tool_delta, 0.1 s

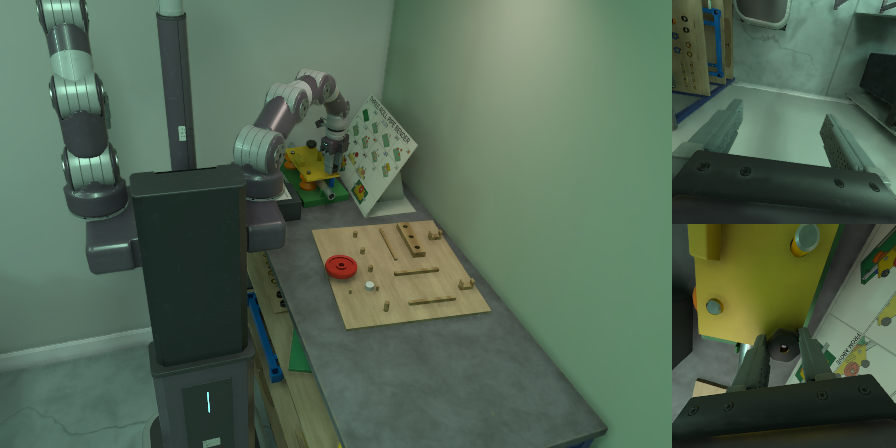R 68 978 1714, 0 100 0, 65 0 76, 37. L -613 716 1395, 0 100 0, -95 0 -32, 94. Base. Camera 1082, 5 58 81, 100 -8 0

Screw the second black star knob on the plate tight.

R500500499499500558463 L500500500 B500500500
